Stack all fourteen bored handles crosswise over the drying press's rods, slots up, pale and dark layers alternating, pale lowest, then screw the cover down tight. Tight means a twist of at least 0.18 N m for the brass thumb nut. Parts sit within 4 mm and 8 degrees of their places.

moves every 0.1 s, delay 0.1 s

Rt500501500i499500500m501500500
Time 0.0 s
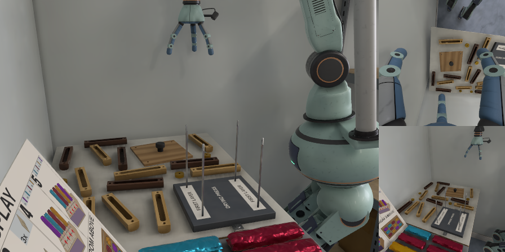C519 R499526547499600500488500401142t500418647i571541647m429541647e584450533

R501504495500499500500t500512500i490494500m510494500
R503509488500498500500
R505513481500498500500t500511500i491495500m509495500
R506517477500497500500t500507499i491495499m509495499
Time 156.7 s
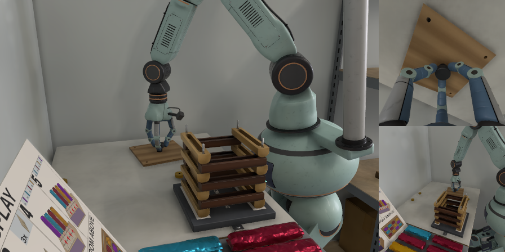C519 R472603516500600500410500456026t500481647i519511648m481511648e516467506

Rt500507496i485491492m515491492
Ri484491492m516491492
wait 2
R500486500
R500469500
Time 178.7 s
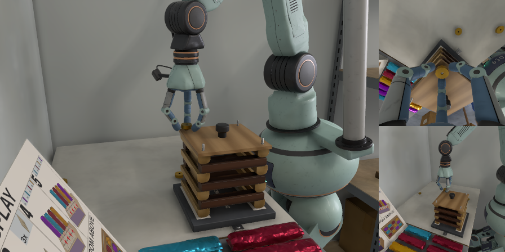C519 R497563446499600500588501548032t500476647i521512646m479512647e551449491

hold
Rt500505500i496497500m505497500
hold
Rt500505500m505497500
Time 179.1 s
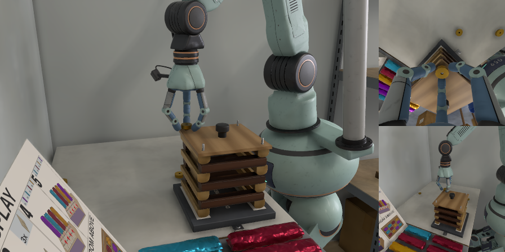C519 R497563446499600500587501550029t500478647i520511647m480511647e551449491

Ri496498500m505498500
Rt500505498i494497498m507497497
Rt500513494i484491491m517490490
Rt500521488i475485482m526485481
Rt500522487i473485481m528484480
Rt500522488
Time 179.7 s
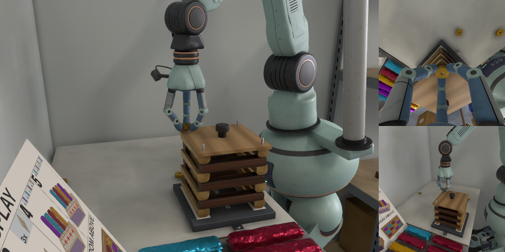C519 R497563446499600500587501550021t500482646i516509646m484509646e551450491

R500499500500501500500
R500499500500505500500
R500499500500524500500i473487482m527483480
R500499500500544500500
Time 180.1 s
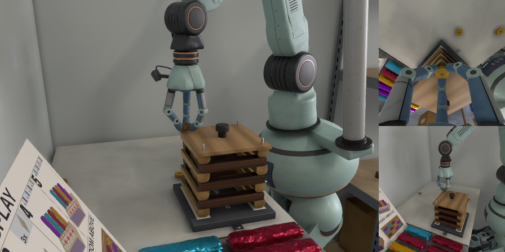C519 R497563446499600500588501547020t500482646i517508645m485510646e551450491

R500499500500554500500
R500499500500555500500
R500499500500555500500
R500499500500555500500i472489482m526482480
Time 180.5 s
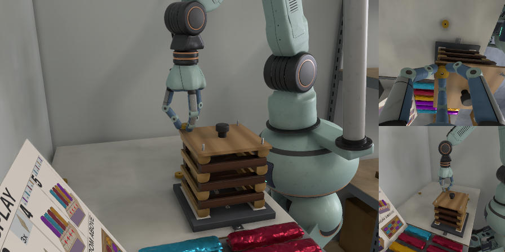C519 R497563446499600499597500476020t500482646i517507646m485510646e551450491

R500499500500557500500
R500499500500556500500
R500499500500556500500
R500498499500555500500
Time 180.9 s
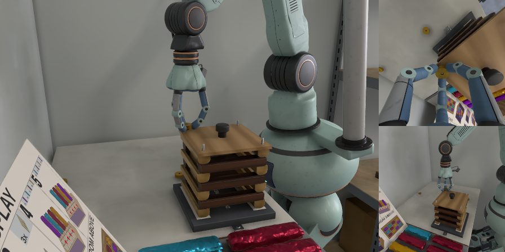C519 R497563446499600499547500412020t500482646i517508646m485509646e551449491

R500498499500556500500
R500499500500556500500
R499499500500556500500i471490482m526481480
R499498500500556500500
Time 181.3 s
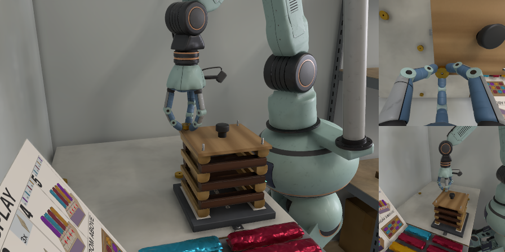C519 R497563446499600500467499406020t500482646i516508645m485509646e551449491

R499498500500557500500
R499499500500556500500
R499499500500556500500
R499498500500555500500
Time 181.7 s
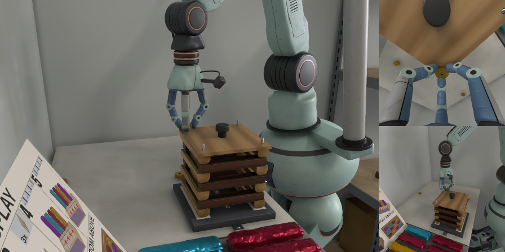C519 R497563446499600500407499462020t500482646i516508645m484508646e551450491

R499498500500555500500
R499499501500556501500
R499498501500556501500
R500498501500557500500
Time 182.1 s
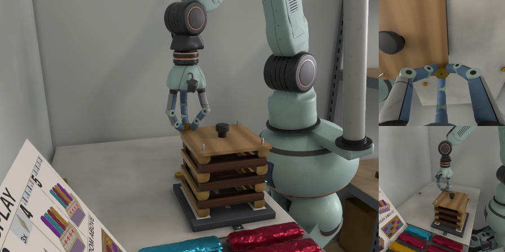C519 R497563445499600500409499542020t500482646i515509645m483508646e551450491

R500499501500556500500
R500498501500556500500
R500498501500556501500
R500498501500557501500
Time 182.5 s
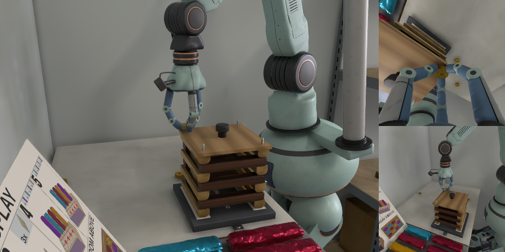C519 R497563445500600500471500596020t500482646i515509645m483508646e551450491

R500498501500556500500i473489483m528483480
R500498500500551500500
R501498500500532500500
R501498500500512500500
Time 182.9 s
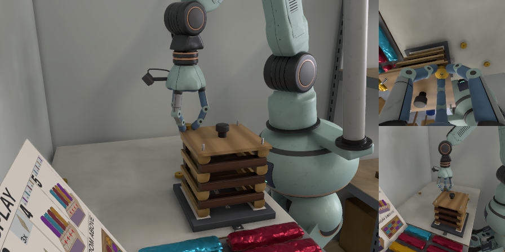C519 R497563446499600500550501586020t500482646i515509645m483508646e551450491

hold
hold
Rt500516492i479491488m522487486
Rt500506498i492497497m508495497
Rt500499500i501500500m499500500
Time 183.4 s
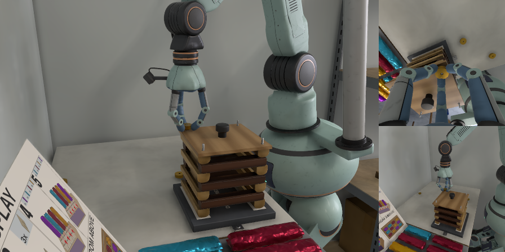C519 R497563446500600500559501581020t500482646i515509646m483508646e551450491

Rt500497500i502502500m497501500
R501499500t500497499i502502499m497501499
hold
Rm499501500
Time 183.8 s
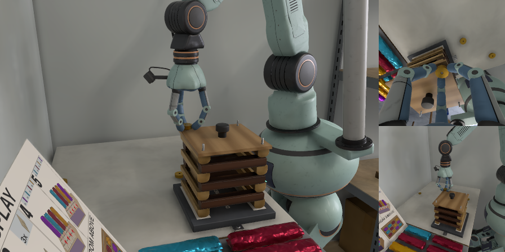C519 R497563446499600500559501581027t500478646i518511646m480509646e551449491

hold
R500500500500496500500
R500500500500477500500
R500500500500456500500i501500501m499501500
R500500500500446500500t500499501i502500501
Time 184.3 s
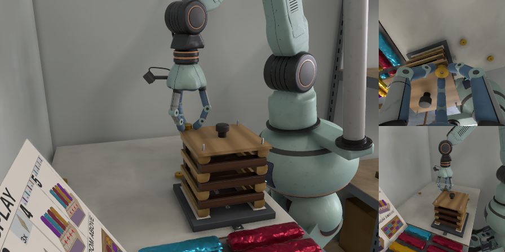C519 R497563446499600500547501588028t500478645i518511645m480510647e551449492

R500500500500445500500
R500500500500443500500t500498501m500501500
R500500500500444500500i501501500
R500500500500444500500
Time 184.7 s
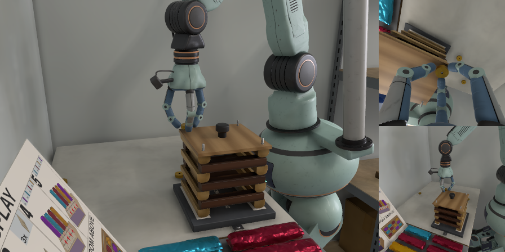C519 R497563446499600500478500597030t500477646i520511646m479511647e552449492

R500500500500445500500
R500500500500444500500
R500500500500444500500
R500500500500445499500
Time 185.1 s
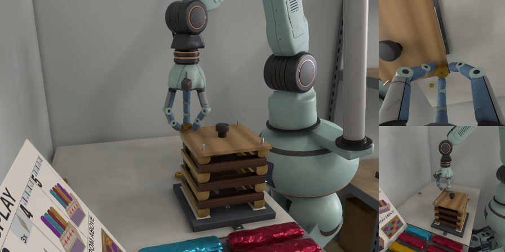C519 R497563446499600500408499538032t500476647i521512646m479512647e552449492

R500500500500445499500
R500501500500445500500
R500500500500444500500
R500500500500443500500
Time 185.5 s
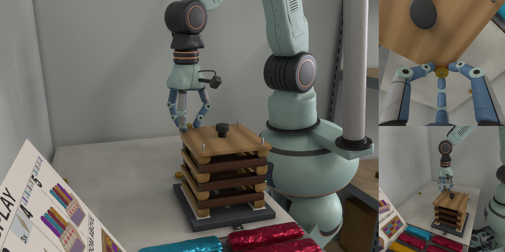C519 R497563446499600500409499458032t500476647i521512646m479512647e551449492

R500500500500445500500
R500500500500445500500
R500500500500444500500
R500500500500445500500
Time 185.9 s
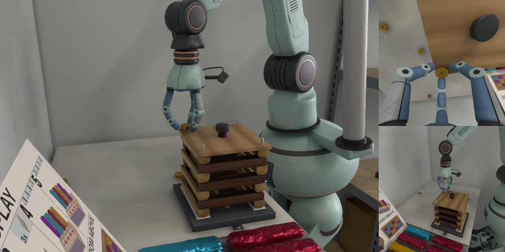C519 R497563446499600499471499404032t500476647i521512646m479512647e552449492

R500500500500444500500
R500500500500444500500
R500500500500444500500
R500500500500444500500
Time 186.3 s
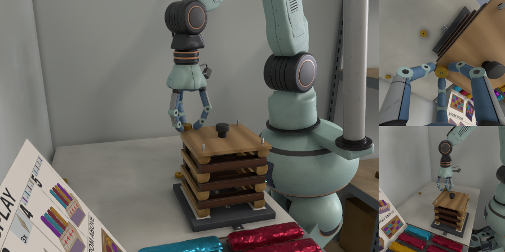C519 R497563446500600499551500414032t500476647i521512646m479512647e551449492

R500500500500444500500
R500500500500445500500
R500500500500444500500
R500500500500444500500
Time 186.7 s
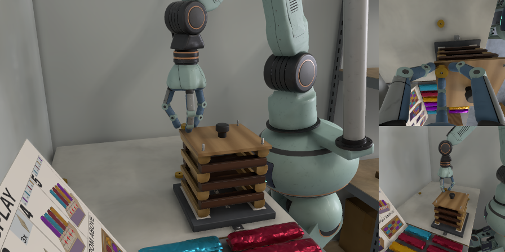C519 R497563446500600500598500480032t500476647i521512646m479512647e551449491

R500500500500447500500
R500500500500467500500
hold
hold
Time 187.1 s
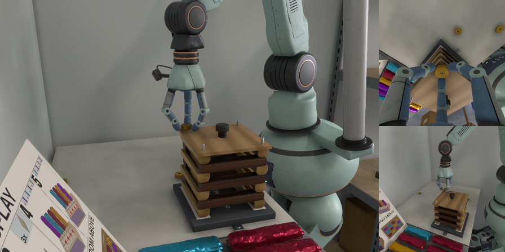C519 R497563446500600500588500548032t500476647i521512646m479512647e551450491

hold
Rt500505500i496498500m505498500
hold
Rt500505500i496498500
Rt500505500i496497500m504497500
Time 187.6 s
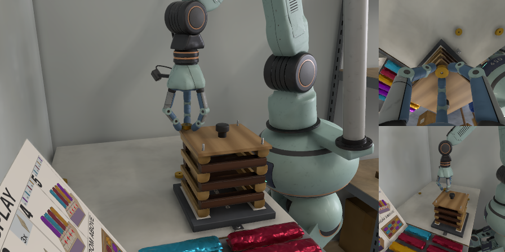C519 R497563446500600500587500549026t500479647i518511646m482511647e551450491

Rt500501499i499499499m502499499
Rt500510495i489493494m513492493
Rt500518490i479487486m523487485
Rt500523487i473484481m528484480
Rm527484481
